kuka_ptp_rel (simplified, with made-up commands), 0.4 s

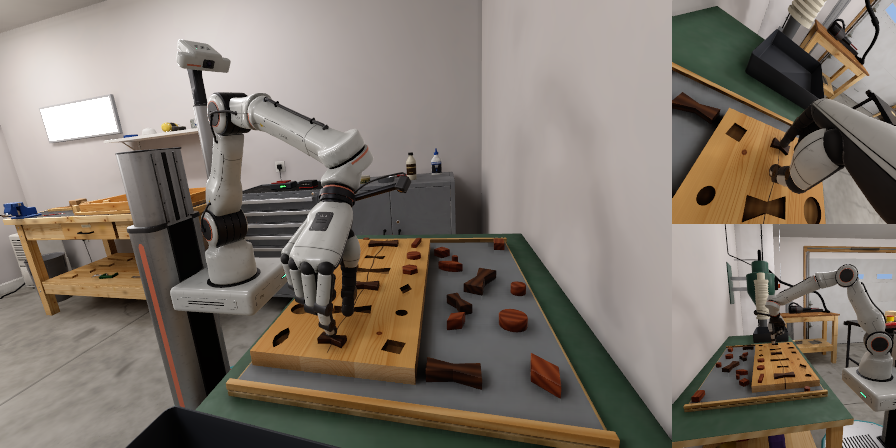R joints 28 21 92 -59 73 71, 549 -384 74, 1 3 -100, -20 -98 -3, 22, tips 21 36 176, 22 97 178, 9 61 104, -14 57 92, -30 56 83. Torso joints 395. Base. Camera 727 -876 369, -31 92 -25, 95 29 -10

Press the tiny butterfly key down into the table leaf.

PTP_REL {A1 -0.07, A2 0.71, A3 -2.65, A4 0.08, A5 2.00, A6 -2.60}
GRIP(20.4)
SET_index({index_x 0.1, index_y -1.8, index_z -1.0})
SET_little({little_x -0.3, little_y 0.0, little_z 1.4})
